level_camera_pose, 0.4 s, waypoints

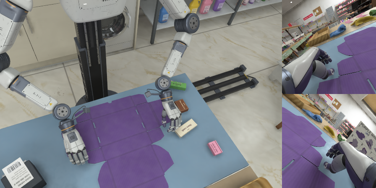R -169 999 348, 18 93 -31, 46 -36 -81, 22, tips 15 29 123, 21 65 125, 4 67 125, -12 68 122, -28 70 109. L 222 1000 510, -3 91 -40, -54 32 78, 24, tips 15 -28 124, 21 -66 125, 4 -67 125, -12 -68 122, -28 -70 109. Base. Camera 1856, 7 81 57, 100 -9 0
R458750337518593469546464419022t500500500i500500500m500500500r500500500l500500500 L555750377497591460446532578024t500500500i500500500m500500500r500500500l500500500 B500500500

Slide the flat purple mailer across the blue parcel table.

R457752337518593469546464419026t499498500i500502500 L555752377497591460446532578026t500502501i500499500m500501500
